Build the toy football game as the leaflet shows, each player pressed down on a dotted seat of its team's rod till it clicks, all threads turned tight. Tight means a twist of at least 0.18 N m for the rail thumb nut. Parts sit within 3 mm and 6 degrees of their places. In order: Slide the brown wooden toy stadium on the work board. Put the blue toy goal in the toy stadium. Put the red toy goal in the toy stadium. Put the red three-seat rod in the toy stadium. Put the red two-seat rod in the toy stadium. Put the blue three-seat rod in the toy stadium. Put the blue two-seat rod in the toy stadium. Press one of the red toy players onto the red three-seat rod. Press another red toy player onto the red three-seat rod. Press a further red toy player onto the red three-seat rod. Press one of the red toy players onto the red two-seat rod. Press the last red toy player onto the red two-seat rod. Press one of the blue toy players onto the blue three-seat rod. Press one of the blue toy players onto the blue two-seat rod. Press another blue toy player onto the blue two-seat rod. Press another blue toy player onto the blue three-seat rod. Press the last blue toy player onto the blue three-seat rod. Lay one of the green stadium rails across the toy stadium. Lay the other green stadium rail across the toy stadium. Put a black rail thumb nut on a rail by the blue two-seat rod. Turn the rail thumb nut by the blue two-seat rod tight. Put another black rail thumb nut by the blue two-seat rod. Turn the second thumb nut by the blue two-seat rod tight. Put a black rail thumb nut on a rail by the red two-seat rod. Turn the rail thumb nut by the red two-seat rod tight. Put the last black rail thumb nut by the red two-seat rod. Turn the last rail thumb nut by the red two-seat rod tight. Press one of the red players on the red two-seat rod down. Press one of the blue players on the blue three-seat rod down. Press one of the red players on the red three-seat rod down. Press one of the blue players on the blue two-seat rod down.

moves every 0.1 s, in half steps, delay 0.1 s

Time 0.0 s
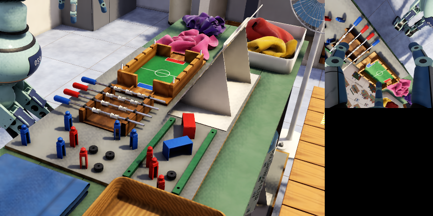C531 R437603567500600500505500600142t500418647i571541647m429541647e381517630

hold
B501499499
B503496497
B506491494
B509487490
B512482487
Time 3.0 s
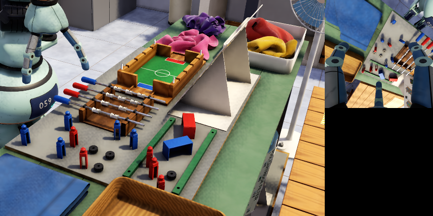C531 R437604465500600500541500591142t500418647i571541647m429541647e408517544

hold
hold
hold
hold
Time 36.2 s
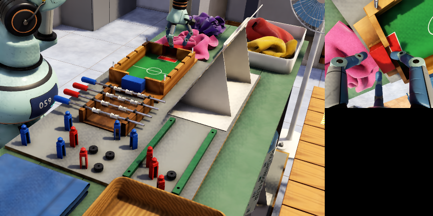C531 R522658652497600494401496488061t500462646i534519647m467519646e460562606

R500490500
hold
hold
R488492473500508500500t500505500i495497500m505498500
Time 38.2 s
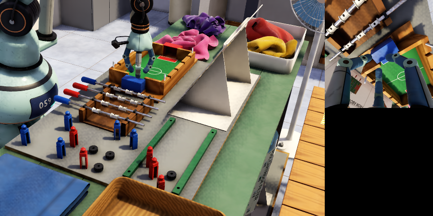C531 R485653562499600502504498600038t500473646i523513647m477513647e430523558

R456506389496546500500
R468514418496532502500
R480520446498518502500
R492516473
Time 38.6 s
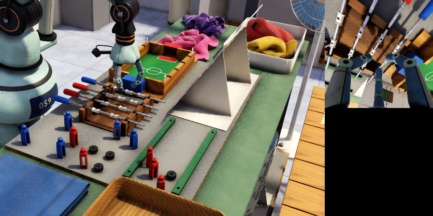C531 R476655540500600501538499592038t500473646i523513647m477513647e426522552

hold
hold
R502500500498500500500
hold
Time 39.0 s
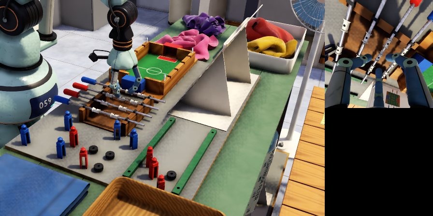C531 R474657536500600500541500591038t500473646i523513647m477513647e427522550

R500500500
hold
R500508500
R500518500
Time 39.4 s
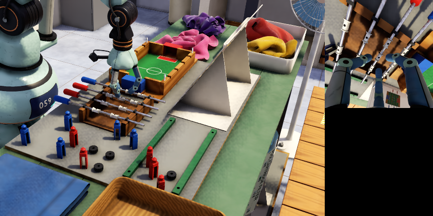C531 R475658536500600500541500591038t500473646i523513647m477513647e428523550

R500524500
R500524500500500502500
R500520500
R500516500
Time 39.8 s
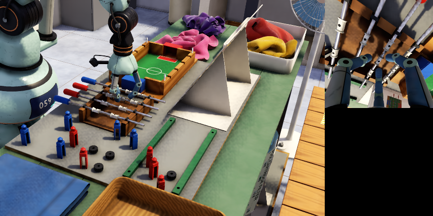C531 R475662536499600500541501591038t500473646i523513647m477513647e431524549

R500510500
hold
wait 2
Rt500506502i495497501m505497501
hold
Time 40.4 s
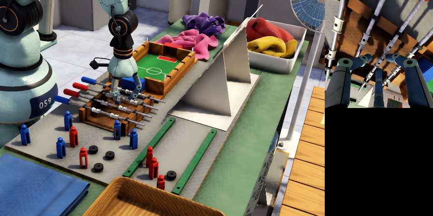C531 R475664536499600500541501591038t500473646i523513647m477513647e433526549

Rt500506502i495497500
Rt500508500i493496499m506496499
Rt500509499m506497499
Rt500511498i493496498m507496499
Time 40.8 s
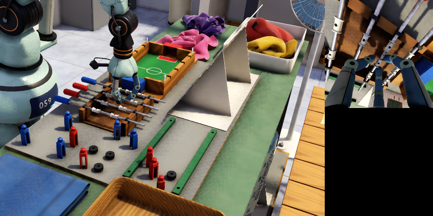C531 R475664536499600500541501591022t500484648i517510648m482510648e433526549

Rt500510497i492495497m507496498
Rt500509497i491495496m508496497
Rt500513495i490494495m510495496
Rt500514494m510494495
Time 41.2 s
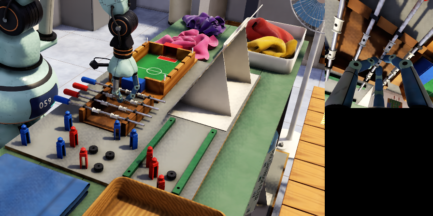C531 R475664536499600500541501591018t500489648i517510648m483510648e433526549

Rt500515493
Rt500516491
hold
hold
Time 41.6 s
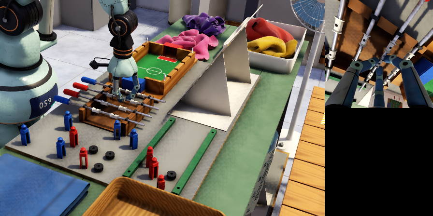C531 R474664536499600500541501591017t500491647i517511648m483511648e433526549

hold
hold
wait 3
R502488502
R500478502
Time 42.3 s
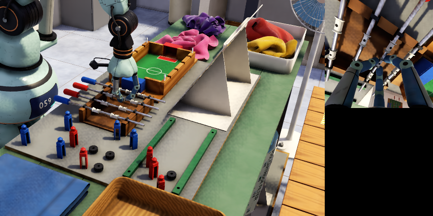C531 R474664536499600500541501591017t500492647i517512648m483512648e433526549

R500474502
R500476500
R500484500
hold
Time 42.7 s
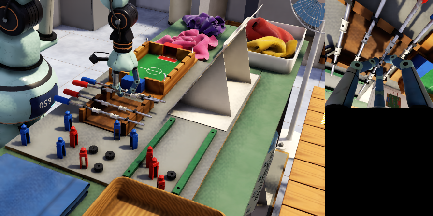C531 R475658536499600500541501591017t500492646i517512648m483512648e429523550

hold
hold
R507480515502500500500
R514460535
R523458566502500500500
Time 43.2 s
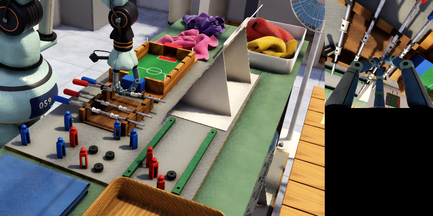C531 R476655538499600500541500591017t500492646i517512648m483512648e426521552

R532468592
R537480605504500502500
R538490609506500502500
R540496613506500500500
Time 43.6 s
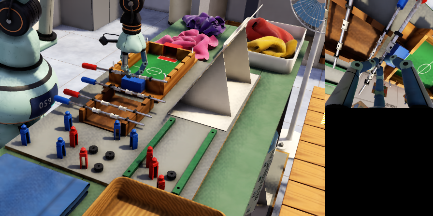C531 R481649555499600501541500591017t500492646i517512648m484513648e425521556

R540500613506500500500
R538504613506500500500
R540508613506500500500
R539514607506500500500
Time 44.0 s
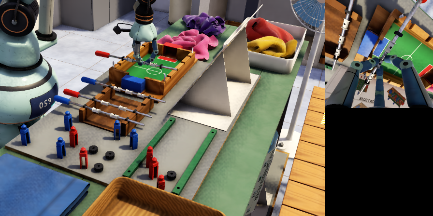C531 R490649580498600503541498591017t500493646i517512648m484513648e432524563

R533522597506500500500
R521532566
R512538533
R505526512
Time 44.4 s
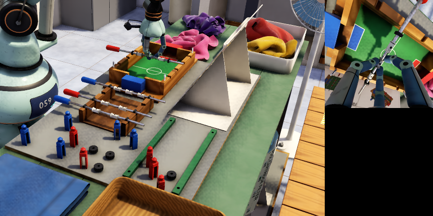C531 R496654599498600506541496591017t500493646i517512648m483513648e441529571

hold
hold
hold
R500504498504502502500
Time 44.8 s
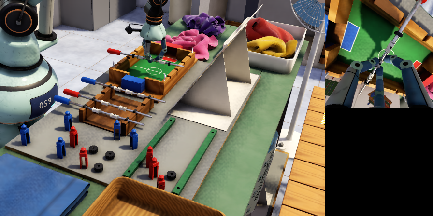C531 R497657601498600506541495591017t500493646i517512648m484513648e443531573

R500508496506502502500
R500512498
R500516500
R500520500
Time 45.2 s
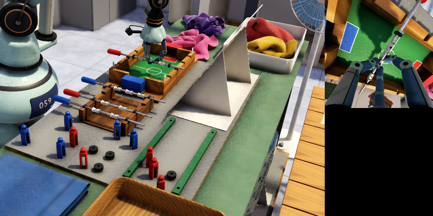C531 R497659600497600509542493591017t500493646i517512648m484513648e444532572

R500518500
hold
R498502500
hold
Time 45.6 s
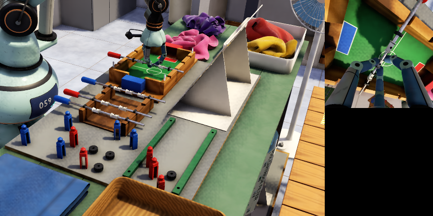C531 R497662600497600509542493591017t500493646i517512648m484513648e446533573

hold
R500502500t500501499i492493496m507493496
Rt500501500i497498499m503498499
Rt500499500i501501500m499501500
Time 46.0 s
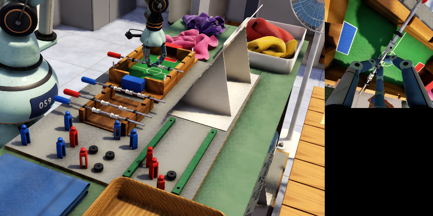C531 R497662600497600509542493591018t500491647i517512648m483512648e446533573

Rt500498499i503502500m497502500
Rt500496499i505503500m496503500
Rt500481500i512505499m488505499
Ri507502499m492502499
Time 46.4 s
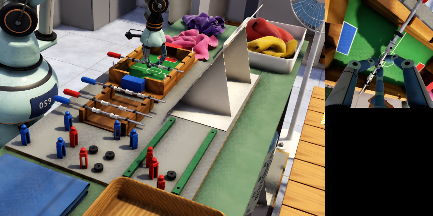C531 R497662600497600509542493591026t500488646i521515648m480515648e446533573

Rt500488500i501499499m498498499
R498492498t500501500i495496499m505495499
R497472492t500503500i495496499
R488460475498500500500
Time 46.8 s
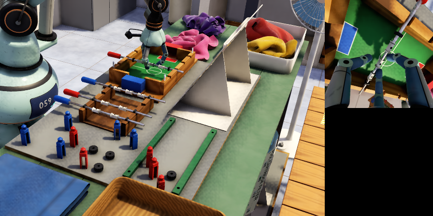C531 R497661600497600509542493591038t500475646i523514647m476514647e446533572

R472464442m502498500
R458476415498500500500i499499500m501499500
R451486400496500500500
R447492394
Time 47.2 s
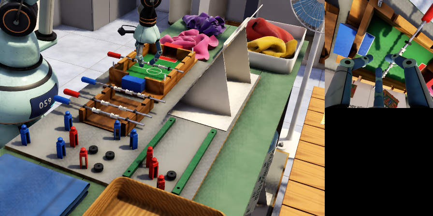C531 R490654586498600508542494591033t500476646i521512647m479512647e437527566

R448496392494500500500
R448500392494500500500
R448502392494500500500
R448502392494500500500
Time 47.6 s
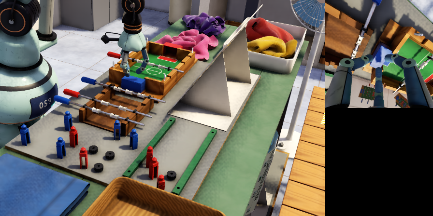C531 R479653563499600506542496591032t500476646i521512647m479512647e428522558

R448502390494498500500
R449502394494498500500
R451506398494500500500
R458510413494500502500
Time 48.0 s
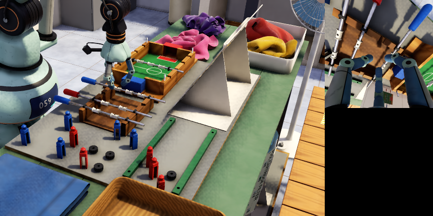C531 R467654540500600503541497591032t500476646i521512647m479512647e421519553

R470518438
R483520463
R493512483
R498502496498500500500
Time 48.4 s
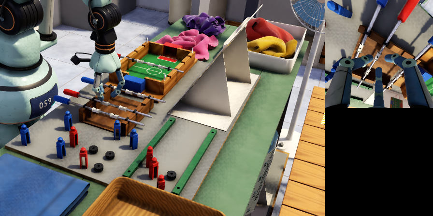C531 R462657528499600501541499591032t500476646i521512647m479512647e421520549

R500500500
hold
R500504500
R500512500
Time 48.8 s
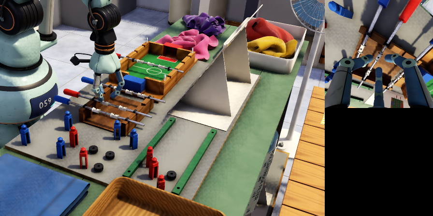C531 R462657528499600501541500591032t500476646i521512647m479512647e421520549

R500520500498500500500
R500524500
R500522500
R500520498
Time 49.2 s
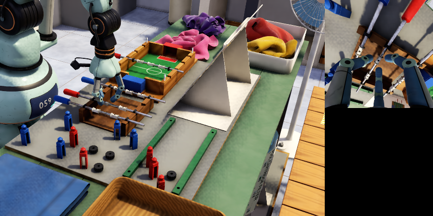C531 R462662528499600500541501591032t500476646i521512647m479512647e425522547

R500516498
hold
hold
hold
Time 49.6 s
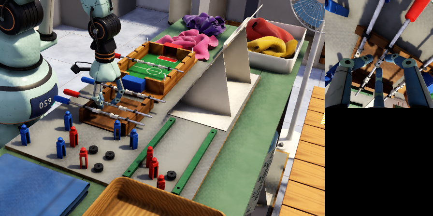C531 R462664528499600500541500591032t500476646i521512647m479512647e427523546

Rt500506502i495497501m505497501
hold
Rt500506501i494497500m506497500
Rt500509499i493496499m507496499
Rt500510498i492495498m508495498
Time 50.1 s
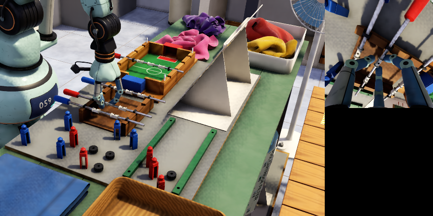C531 R462664528499600500541501591023t500482648i518510648m483510648e427523546

Rt500510498i491495497m509495497
Rt500509497i490494495m510494495
R500500500500502500500t500513495
Rt500514494i490494495
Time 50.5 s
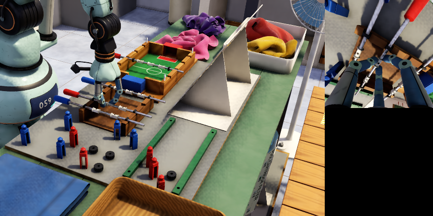C531 R462664528499600500541500591017t500489648i517510649m484510648e427523546

hold
hold
hold
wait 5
R500490500
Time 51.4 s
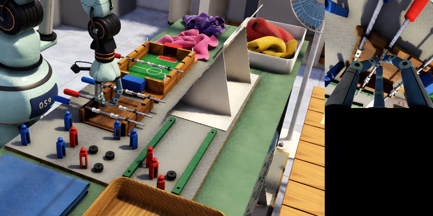C531 R462664528499600500542500591017t500491648i517511648m484511648e427523546

R500478500
R500474500
R500476500
R500484500
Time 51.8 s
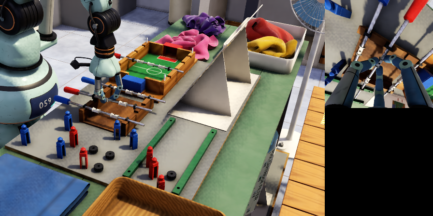C531 R462659528499600500542501591017t500491647i517511649m484511648e423521548

hold
hold
hold
R507478519
R515458539
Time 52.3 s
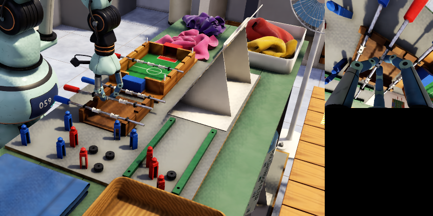C531 R462658528499600500542500591017t500491647i517511649m484511648e422521548

R527458572
R539468599
R546482614502498502500
R548490618
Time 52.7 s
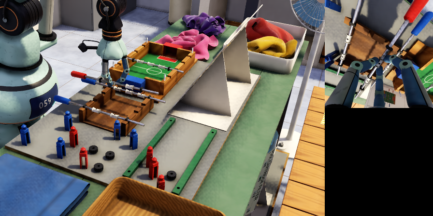C531 R467650542499600499542501591017t500491647i517512649m484511648e417518555

R546496620504500500500
R548498622504500500500
R548500622504500502500
R548502620
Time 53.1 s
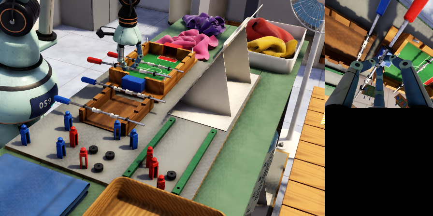C531 R477649568498600499541501591017t500491647i517512649m484511648e423519560

R546500620506500500500
R546500620
R548500618504500500500
R548502620
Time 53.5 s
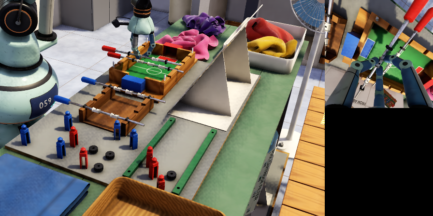C531 R487649593497600501541500591017t500491647i517512649m484511648e433524569

R548504620504500502500
R546508618
R546514616
R541522605
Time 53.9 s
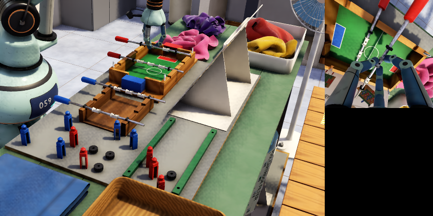C531 R497649619496600501541500591017t500491647i517512649m484511648e443532581

R529534572
R515540537
R507528515
hold
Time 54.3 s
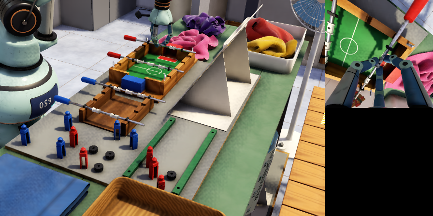C531 R503656635496600502541500591017t500491647i517512649m484511648e450541592

R502500500502498500500
hold
R500500498
hold
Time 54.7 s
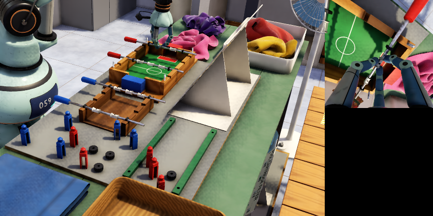C531 R504657636496600502540499592017t500491647i517512649m484511648e451542592

R500502500
R500506500502502500500
R500512500
R500518498
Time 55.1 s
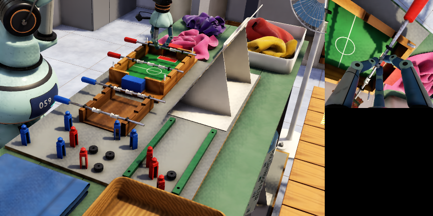C531 R504658636496600503541499591017t500491647i517512649m484511648e451542592

R500520500
R500516500
R500508500
hold
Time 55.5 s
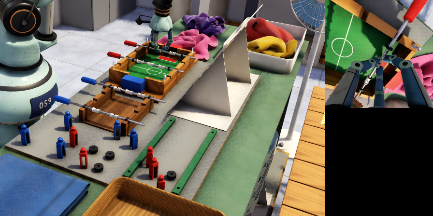C531 R504662636496600503541499591017t500491647i517512649m484511648e452544593

hold
R500502500t500501499i498498499m505496498
Rt500499500i499500500m501500500
Rt500498500i502501500m498501500
Rt500497500i503502500m496502500
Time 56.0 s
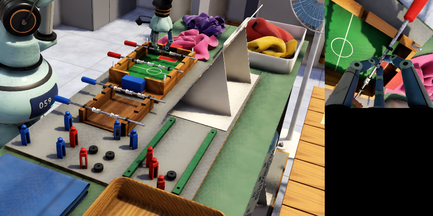C531 R504662636496600503541498591020t500490648i518513649m483513649e452544593

Rt500486499i508504499m492504499
Rt500482499i510504498m489505498
Rt500487499i505501498m494501498
Ri500499499m500498499
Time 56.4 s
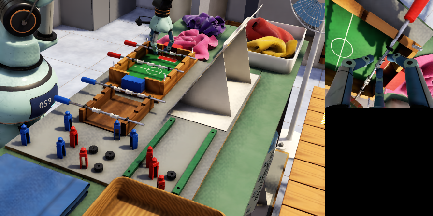C531 R504662636496600503541498591041t500475647i526516648m475516647e453544593

Ri497498500
hold
hold
hold
R498476494500506500500
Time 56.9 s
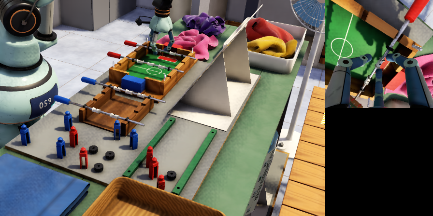C531 R504662636496600503541498591039t500472646i524514647m476514647e453544593

R493454479500520500500
R484456443498546498500
R474470410498574500500
R471486398500592500500
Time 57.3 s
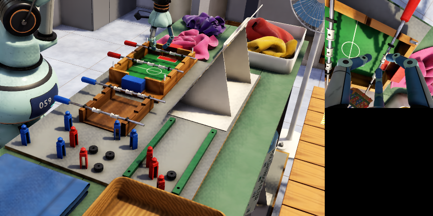C531 R502655630498600504556498583039t500472646i523514647m477514647e448538588

R473496400498598500500
R473500406498602502500
R474500410498604502500
R476500414498602502500
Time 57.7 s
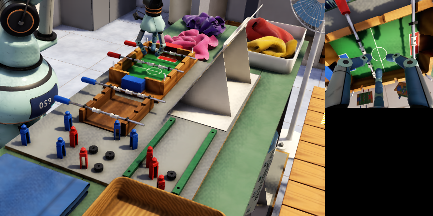C531 R496653606501600504599499515039t500472646i523514647m477514647e440528573

R476500416496602502500
R478500418496600502500
R478500418498602502500
R478500416498602502500
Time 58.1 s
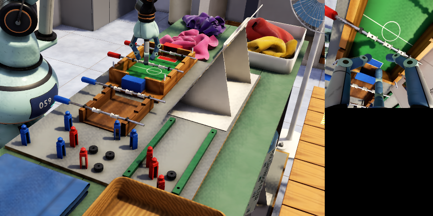C531 R491653588502600501581499442039t500472646i523514647m477514647e434525566

R476500414498602502500
R474500410500602502500
R473502404500602502500
R473504398500598504500
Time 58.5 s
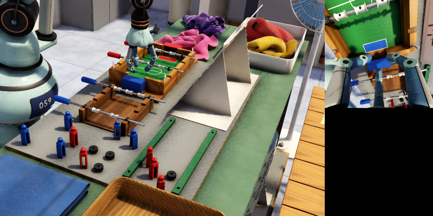C531 R486653571501600501527500404039t500472646i523514647m477514647e431523561

R473506398500588504500t500501500
R478514420498562502500
R486522449498536500500
R494518475498516500500
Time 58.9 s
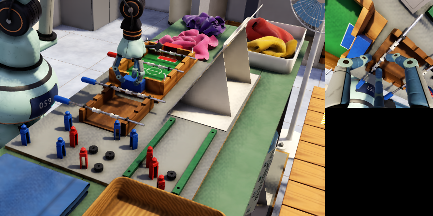C531 R480655551500600501465501406038t500473646i523514647m477514647e428522555

hold
hold
hold
R500508500
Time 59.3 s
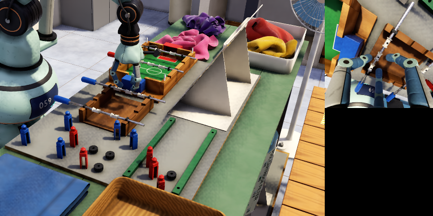C531 R479657547500600500458500409038t500473646i523514647m477514647e430523554

R502518500
R502524500
R502524502498498500500
R500522502
